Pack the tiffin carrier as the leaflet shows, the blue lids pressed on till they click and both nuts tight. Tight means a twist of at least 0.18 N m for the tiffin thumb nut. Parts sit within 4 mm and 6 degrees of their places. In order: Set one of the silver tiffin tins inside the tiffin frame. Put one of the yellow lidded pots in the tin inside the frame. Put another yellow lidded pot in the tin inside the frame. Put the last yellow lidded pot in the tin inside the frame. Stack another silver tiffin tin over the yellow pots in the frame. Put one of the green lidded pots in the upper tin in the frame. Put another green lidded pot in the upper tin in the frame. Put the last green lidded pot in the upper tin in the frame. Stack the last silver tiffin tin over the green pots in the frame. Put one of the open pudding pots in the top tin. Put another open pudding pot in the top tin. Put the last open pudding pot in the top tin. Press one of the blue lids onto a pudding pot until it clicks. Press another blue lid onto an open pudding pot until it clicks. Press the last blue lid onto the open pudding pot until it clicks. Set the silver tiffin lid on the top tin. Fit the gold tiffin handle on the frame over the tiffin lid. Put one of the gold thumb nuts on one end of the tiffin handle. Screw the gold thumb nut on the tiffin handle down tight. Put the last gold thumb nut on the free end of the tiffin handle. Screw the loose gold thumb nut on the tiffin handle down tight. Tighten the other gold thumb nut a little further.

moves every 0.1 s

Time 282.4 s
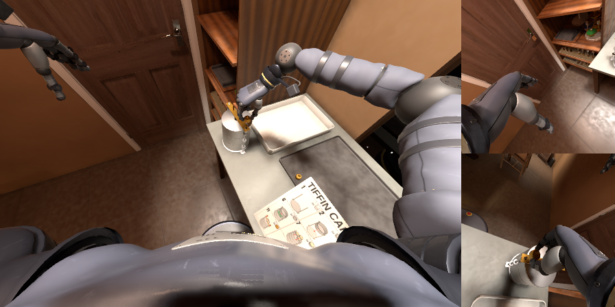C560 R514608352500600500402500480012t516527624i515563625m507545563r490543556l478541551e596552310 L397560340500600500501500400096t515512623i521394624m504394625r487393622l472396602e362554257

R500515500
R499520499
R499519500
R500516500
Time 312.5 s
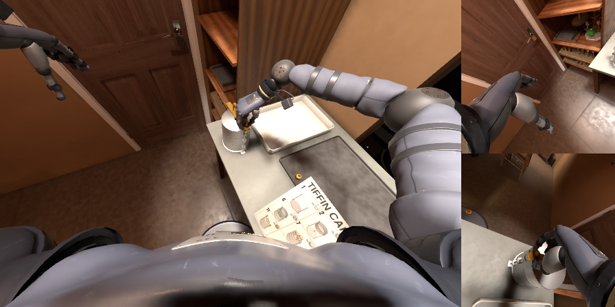C560 R513619352500600499402500480011t510528624i520562625m507545569r490542562l478540556e595558310 L398560340500600500501500400096t515512623i521394624m504394625r487393622l472396602e362554257

Rt510513496i496488496
Rt508513496
Rt502498500i499502500
Rt500495500i500505500
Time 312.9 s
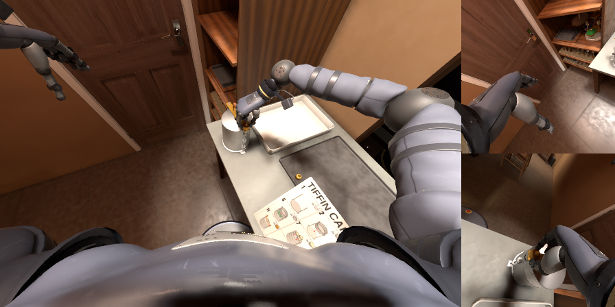C560 R513619352500600499402500480013t516526624i515564625m507545569r490542562l478540556e595558310 L397560340500600500501500400096t515512623i521394624m504394625r487393622l472396602e362554257

Rt498495500i501504500
Rt493498500i506502500
Rt487503500i512498500
Rt485507500i514494500
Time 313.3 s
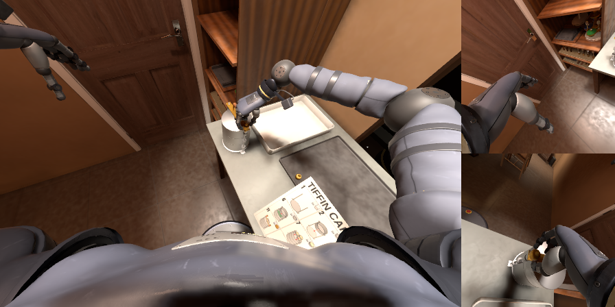C560 R514619352500600499402500480016t507525625i524566625m507545569r490542562l478540556e595558310 L398560340500600500501500400096t515512623i521394624m504394625r487393622l472396602e362554257

Rt490508500i510493500
R500500500t498509499i502491499
Rt506512499i495488498
Rt510513498i493487496
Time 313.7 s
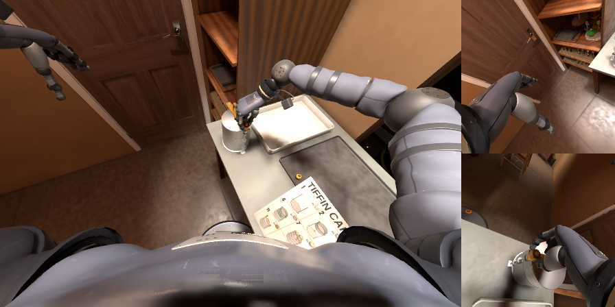C560 R514619352500600499402500480003t501534624i529558625m507545569r490542562l478540556e595558310 L398560340500600500501500400096t515512623i521394624m504394625r487393622l472396602e362554257

Rt511508500i494490497
Rt511507499
Rt511507499i494491496
Rt512508498i494491496
Rt512509497i493491495
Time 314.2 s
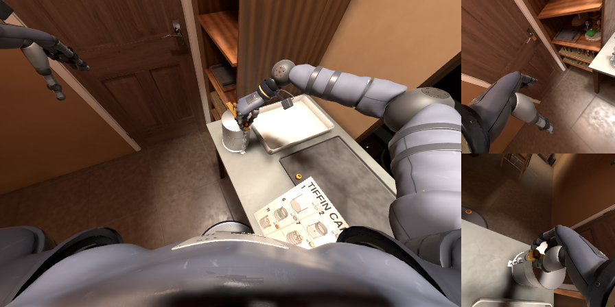C560 R513618352500600499402500480006t504531625i526559626m507545569r490542562l478540556e595558310 L398560340500600500501500400096t515512623i521394624m504394625r487393622l472396602e362554257

Rt513510497i494490496
Rt512511497i494489496
Rt511512497i495488496
Rt509513496
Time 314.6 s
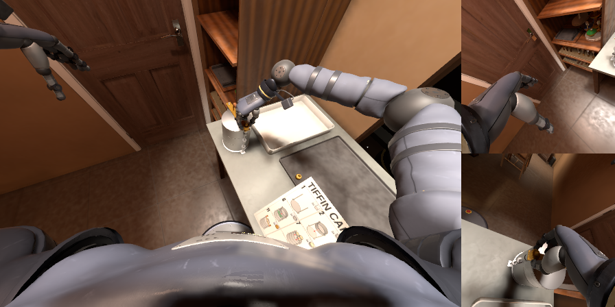C560 R513619352500600499402500480011t513528625i518562626m507545569r490542562l478540556e595558310 L398560340500600500501500400096t515512623i521394624m504394625r487393622l472396602e362554257

Rt503499499i497501499
Rt501496499i499504499
Rt500495500i500505500
Rt496497500i504503500
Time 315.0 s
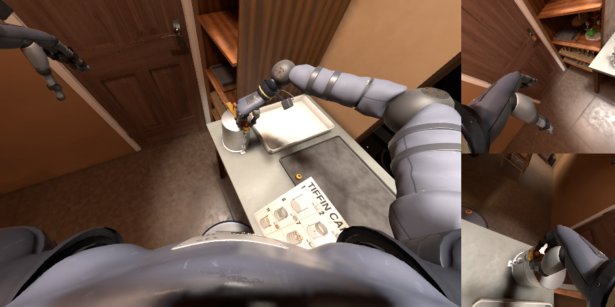C560 R514619352500600499402500480016t516524624i515566625m507545569r490542562l478540556e595558310 L398560340500600500501500400096t515512623i521394624m504394625r487393622l472396602e362554257

Rt490501500i510499500
Rt485505500i514495500
Rt487507500i513493500
Rt495509500i506492500
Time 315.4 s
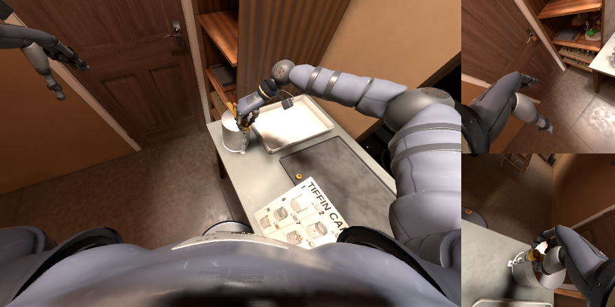C560 R514619352500600499402500480012t501527624i529563625m507545569r490542562l478540556e595558310 L398560340500600500501500400096t515512623i521394624m504394625r487393622l472396602e362554257

Rt504511499i498490498
Rt509513499i493487497
Rt511508500i493490497
Rt511507499
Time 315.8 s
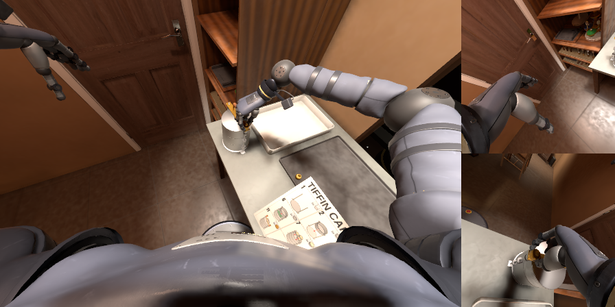C560 R514619352500600499402500480003t502533624i529557625m507545569r490542562l478540556e595558310 L397560340500600500501500400096t515512623i521394624m504394625r487393622l472396602e362554257

Ri494491496
Rt511508498i494491496
Rt511509497i493491495
Rt512510497
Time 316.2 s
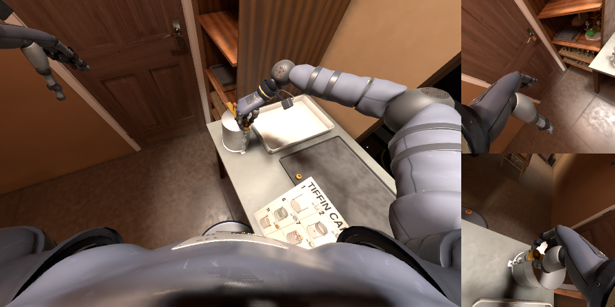C560 R513619352500600499402500480008t506530625i525560626m507545569r490542562l478540556e595558310 L398560340500600500501500400096t515512623i521394624m504394625r487393622l472396602e362554257

Rt512511497i494490496
Rt511512497i495488496
Rt509513496i496488496
Rt503500499i496500499
